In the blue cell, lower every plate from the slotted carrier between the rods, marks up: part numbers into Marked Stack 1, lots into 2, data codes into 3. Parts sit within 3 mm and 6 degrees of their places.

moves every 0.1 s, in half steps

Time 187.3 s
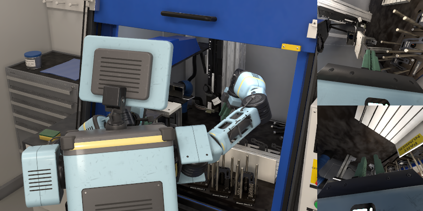C524 R561731718467593513512518402022e579681634 L476718685545543578477590464002e383729643

R630528492482548464500 L463520501513514543500
R626526483482546464500 L468520501510512537500
R624522473482546464500 L478520501507508525500
R620518466482546464500 L489518500504506514500
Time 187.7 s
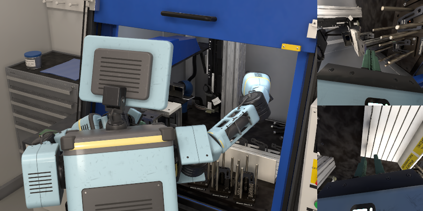C524 R588737715495600506480505402022e577680635 L470722685540548578451583473002e376723644

R616516456484546464500 L496512500502502505500
R609514449484546464500
R598516445483544466500e503516503
R584518447484540470500e502518505
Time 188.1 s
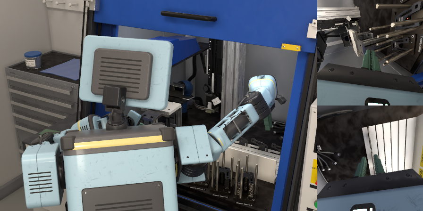C524 R612740704520598491449503414022e577682636 L469724685539549578449582475002e375724644

R559524460488528477500
R534524478493516485500
R513516490
R503506497499502498500
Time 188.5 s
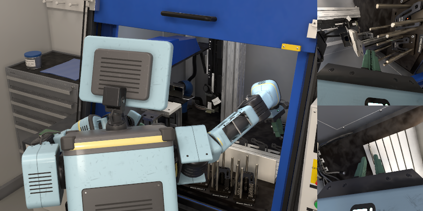C524 R620745698529594482437504422022e578684636 L469724685539549578449582475002e375724644

hold
hold
R502508499498494501500 L499504503
R507518497496490502500 L499512503
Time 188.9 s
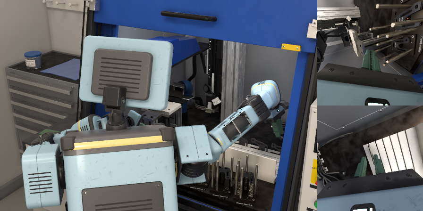C524 R620745698529594482438504421022e578684636 L469724685539549578449582475002e375724644

R512534492495486502500 L499532503
R516544491495484502500 L501552502
R517550490496490502500 L501570502502498495500
R516550491498496501500 L502580504501494488500
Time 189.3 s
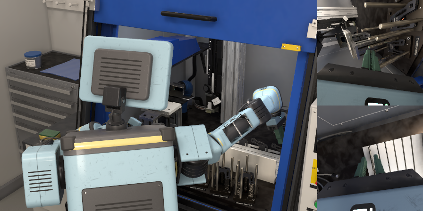C524 R624754697529594481446500416022e579688636 L469734686539548579450583475002e374731641

R513548490 L502588505501488473500
R514542492 L503586507503484459500
R510532493 L504578505504482454500
R507522497 L502564505502482460500
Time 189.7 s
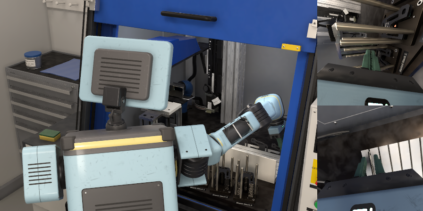C524 R626763695529594481446499416022e579693637 L470752687541536584476593472002e373750631

R504512498 L502542504501488473500
R502504499500500500478 L502524504501494487514
L501512502499498494500
hold
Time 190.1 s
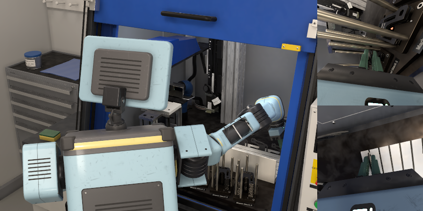C524 R627764694529594481446500416003e579693637 L470759688541530586491595471016e374758625

hold
R500498500 L502498499
R500488500 L504498494
R500470500 L509498485
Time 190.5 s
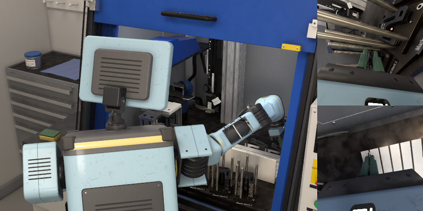C524 R627763694529594481446499416003e579693637 L470759687541530586491595471016e374758625

R499438498 L511498475e509502500
R497408499501498502500 L512492468e511500500
R492390506503496503500 L507470473
R480390518504490505500 L502446479500500500503
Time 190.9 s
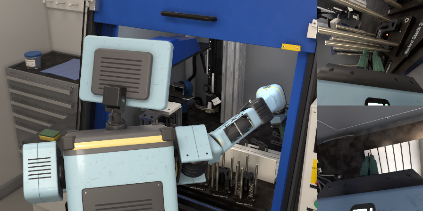C524 R626746695528594483448500415003e580685634 L473756682541530586491595471016e376758625

R454410538510478508500 L498414490
R424432556517466514500e501466482 L500390496
R403452561521456517500e511478475 L505384496496502500500
R388466559524454520500e514484474 L510392498490506498500
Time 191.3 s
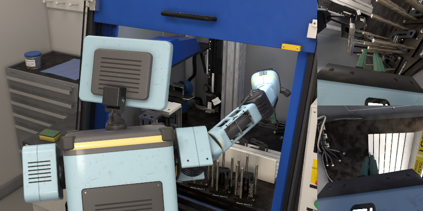C524 R611730705522598499469506405003e580677631 L473735680541532585491595469019e380750633

R379472552524454520500 L522412499479512492500
R374478541522456519500 L532434499468516488500
R369478530522458519500 L540444497463520486500
R368480522522460519500 L544448496460524483500
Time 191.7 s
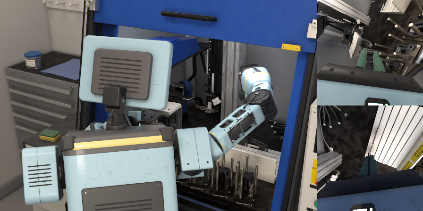C524 R584724714506598521499521402003e582675626 L479719680553545572494587451019e388740639

R365482512520460520500 L543450494458524484500
R364484504519462518500e510506489 L542450492458524484500
R365484497518462516500e510510489 L541452493460522485500
R368486489518464516500 L534458493466520487500
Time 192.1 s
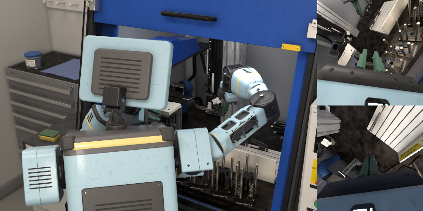C524 R556720716486593533523536410003e584675623 L488708678569556545492569428019e397732643

R368486480516464517500 L523472496478514490500
R367486472516466517500 L513486499489506494500
R368488465516466517500 L504494500495502498500
R369488458518466516500
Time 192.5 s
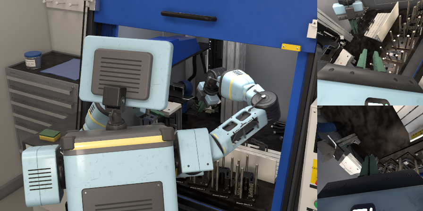C524 R528717710467586539540550423003e585675622 L492704678575557534490560421019e401729643

R372488450518466516500e503508501
R377488446516466515500
R396492448513470514500
R414494455509476511500
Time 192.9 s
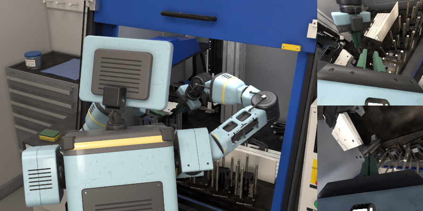C524 R502714699450577539551563441003e584675622 L492704678575557534490560421019e401729643

R447498469506486508500
R474500486502494505500
R493500494501498502500 L500500500
hold
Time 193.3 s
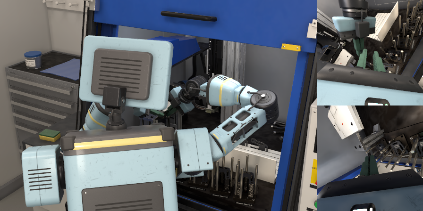C524 R495714695445574538553566447003e584674623 L492704678575557534490560421019e401729643

R500500500
hold
L500500500502498499500
L503500503504492494500
L506502508507482486500
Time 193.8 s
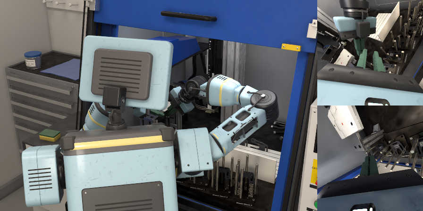C524 R495714695445574538553566447003e584674623 L492704678575556536493561421019e401730643

L509506516513470475500
L512510521518458466500
L512512523520454461500
R500500500 L512510521521456460500
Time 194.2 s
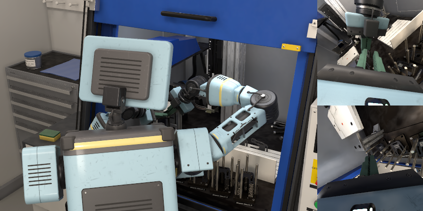C524 R495714695445574538553566447003e584674623 L494706682571533562529567432019e403743637

L509506516518464468500
L505504511514474478481
L501502506508486490500
hold
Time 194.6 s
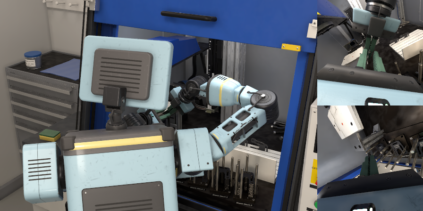C524 R495714695445574538553566447003e584674623 L496707684561514578553566447019e407753630

hold
hold
hold
hold
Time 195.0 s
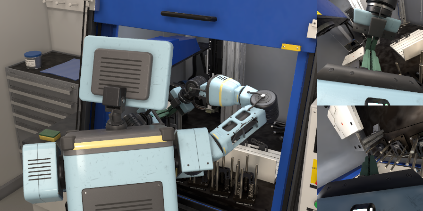C524 R495714695445574538553566447003e584674623 L496707685561514578553566447003e407753630

hold
R500498500500500500520
hold
R500500500
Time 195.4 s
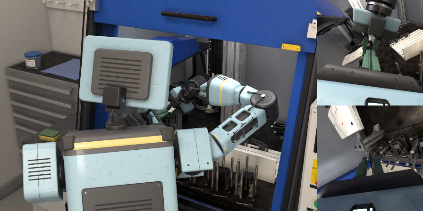C524 R495714695445574538553566447023e584674623 L496707684561514578553566447002e407753630

hold
R502500499
R509490496
R521480493498502501500
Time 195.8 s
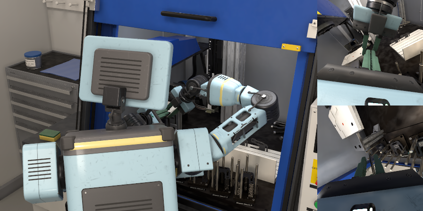C524 R496712694445574538553566447023e584675622 L496707685561514578553566447002e407753630

R545474502496508500500 L501502497502502504500
R570478519490516498500 L499504494505504511500
R591494542485526496500 L498510490508508523500
R606508560482534495500e503508501 L496516486511512534500
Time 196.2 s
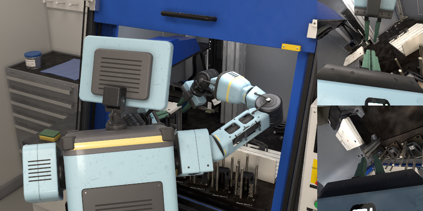C524 R512709700452578539545561434023e587676619 L495709683563518576542574448002e405751632

R615518565480538494500e501510506 L494522483513514543500
R620524562478540495500e494500511 L494522481514516546500
R622526552477540493500e491494513 L495522478514516546500
R622526546479542492500e491494513 L493522479514516546500
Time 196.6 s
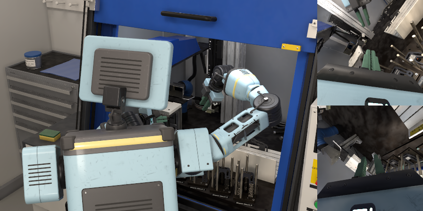C524 R538714713466586537525546415023e586677621 L494713679563531571508588454002e398743638

R623530539479544492500e490496516 L494522481514516546500
R624532532477544493500e487496519 L492522482514516546500
R626538522476546491500 L491522480514516546500
R628538512476548491500 L492520482514516546500
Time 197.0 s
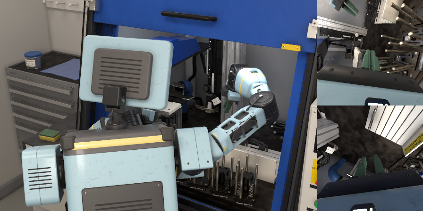C524 R565721719482594530497530405023e584676625 L492718675558545568472589465002e394733642

R625540501474550490500 L493522484513514543500
R623544491472552491500 L493524485511512534500
R616548481472552491500 L495522489508508523500
R608550471472552491500 L498516495503504512500
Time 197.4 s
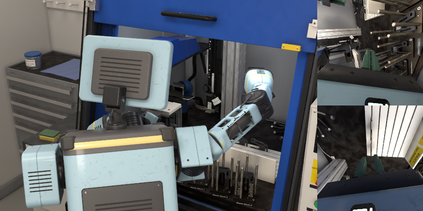C524 R591731716496599514462511408023e579677631 L491723672552552567450583474002e392726645

R593554463474550490500 L499508498
R574554460476544491500 L500504500501500502500
R548548470484530494500
R524536485492516497500
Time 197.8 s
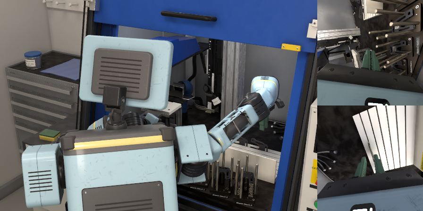C524 R604742709502600499438500421023e577682637 L491724672552553567449582475002e392726645

R510520493497506497500
hold
hold
hold
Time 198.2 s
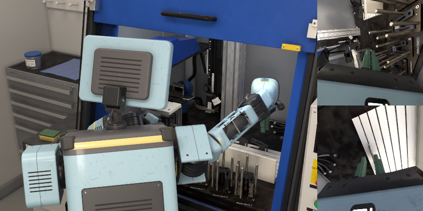C524 R605744708503600498437500422023e577683637 L491724672552553567449582475002e392726645

R500510500500496500500 L502506499
R500520500500492500500 L502514499
R501534497500486500500 L502536499
R501544497500484500500 L500556500499500498500
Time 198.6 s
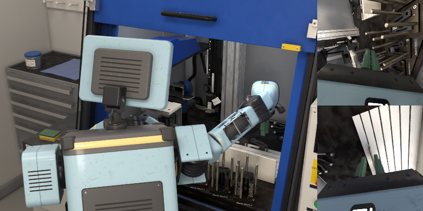C524 R605749708503600498443500418023e578685637 L491729672552553567449582475002e392728644

R502552499498490501500 L501574502500498491500
R500552500500496500500 L502584504501492482500
R500550500e506526499 L502586505502486466500e490546478
R502546499 L503582507504482454500e483610438
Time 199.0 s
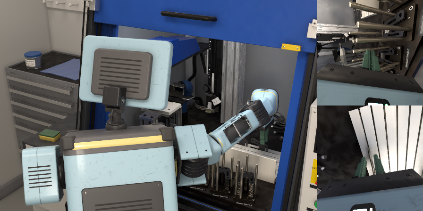C524 R605760708503600498446500416023e578690637 L492746673555542572467590473002e387740639

R504536498 L503572507503484457500
R500522500 L504560505501484464500
R500510500 L503534503501488478500
R500506500500500500478 L503520501500496489514
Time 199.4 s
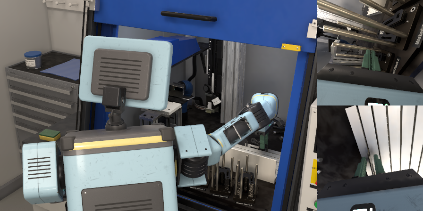C524 R605764708503600498446500416023e578692638 L492757673555529578491595471002e387761625

hold
L503504501
hold
R500496500
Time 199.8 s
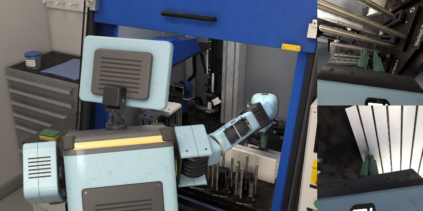C524 R606765708503600498446500416003e578692638 L492758673556529577491595471016e387761625

R500486500 L504500494
R500470500 L507498486
R499438498 L510496474
R498406501 L512492468
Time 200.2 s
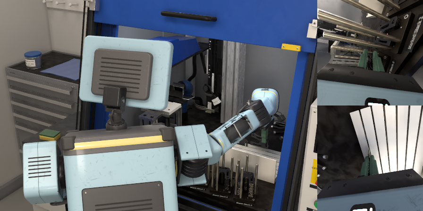C524 R606755708503600498446500416002e579689637 L494758670556529577491595471016e388762624

R491388504502496504500 L507472473
R479390512504488505500 L501446482500498500503
R450406525511476510500 L498414490
R419428539517464514500 L498392495498500501503e527452540
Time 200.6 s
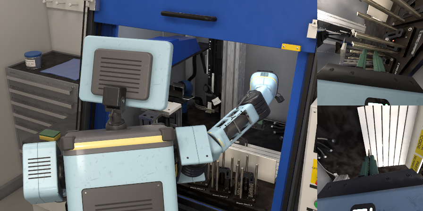C524 R598733712497600505457503410002e577680635 L494744666556529578491595471021e393760626

R396446542522454519500 L498386501496502500500e527442545
R381458538525450522500e510490484 L499392507488504497500
R374468528525450522500e516500477 L497410517475508494500
R370470519525452522500 L495426524465512491500
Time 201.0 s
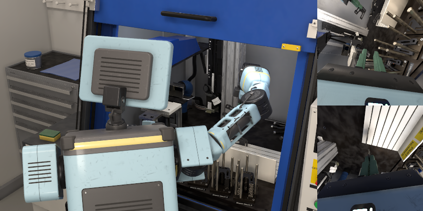C524 R572724719479596518491516402002e578677632 L494722668560538571492591458021e398748635

R367474507525452522500 L493440527458514490500
R366476499524452520500 L493442527454516490500
R369480487522454521500 L493444527454516490500
R369482478522456521500 L494444525456516489500
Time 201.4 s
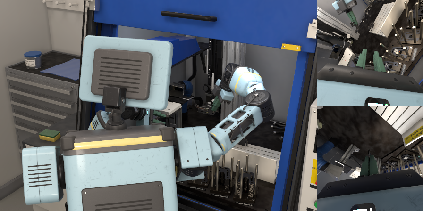C524 R544719718459588523521534408002e581677629 L492710675570553548492572431021e402739639

R372484468522456521500 L494454520463514490500e506456517
R371484462522456519500e510516493 L495466513473510493500e492456517
R373486452522456519500 L497482508485504496500e490472511
R376488444522458519500 L497494503
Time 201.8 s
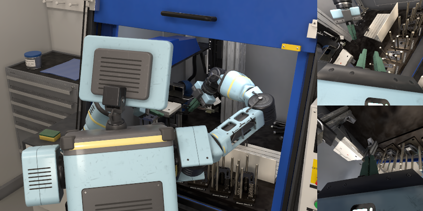C524 R516716708441578521542552426002e583679628 L491704677575557534491559420021e402730643

R384488436520460520500 L501500502500500500500
R394490436517462519500
R422494448513470514500 L500500500
R449496466509480509500
